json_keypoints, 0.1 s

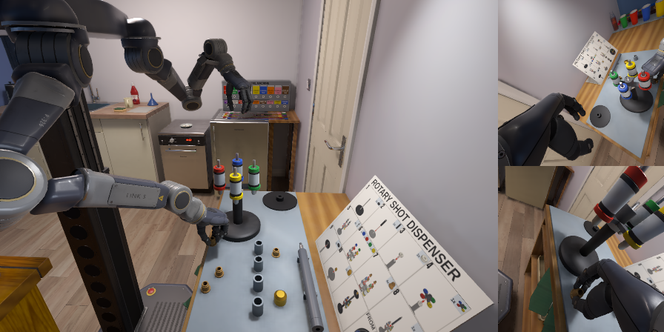R 353 -148 52, 0 0 -100, 65 76 0, 11, tips 15 33 124, 24 58 125, 6 59 125, -10 40 61, -21 40 55. L 411 202 373, 0 0 -100, -83 56 0, 44, tips 15 -17 124, 24 -76 125, 6 -76 125, -10 -40 66, -22 -39 59. Base. Camera 485 -734 565, -3 91 -42, 100 4 0
{"right": {"points": [353.0, -147.5, 172.1, 343.0, -159.1, 52.1, 362.8, -136.0, 52.1], "thumb": [15.2, 32.7, 123.8], "index": [23.7, 57.8, 125.1], "middle": [5.8, 58.6, 124.7], "ring": [-9.6, 40.3, 61.0], "little": [-20.9, 39.9, 55.1]}, "left": {"points": [410.9, 201.7, 492.9, 385.2, 219.5, 372.8, 437.6, 183.6, 373.1], "thumb": [15.2, -17.4, 124.3], "index": [24.0, -76.1, 125.4], "middle": [5.9, -75.8, 125.1], "ring": [-9.6, -39.9, 65.7], "little": [-21.6, -39.2, 59.1]}, "base": [0.0, 0.0, 0.000]}

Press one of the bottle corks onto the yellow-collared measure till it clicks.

{"right": {"points": [353.6, -150.0, 220.2, 346.9, -157.5, 100.2, 359.9, -142.3, 100.2], "thumb": [16.2, 43.8, 120.8], "index": [22.6, 52.7, 123.6], "middle": [5.8, 53.0, 122.0], "ring": [-9.6, 40.3, 59.3], "little": [-20.9, 39.8, 53.1]}, "left": {"points": [410.8, 201.6, 493.0, 385.2, 219.3, 372.8, 437.6, 183.4, 373.1], "thumb": [15.3, -17.5, 124.3], "index": [24.0, -76.2, 125.3], "middle": [5.8, -75.9, 125.0], "ring": [-9.6, -39.9, 65.9], "little": [-21.1, -39.0, 58.3]}, "base": [0.1, 0.1, 0.000]}
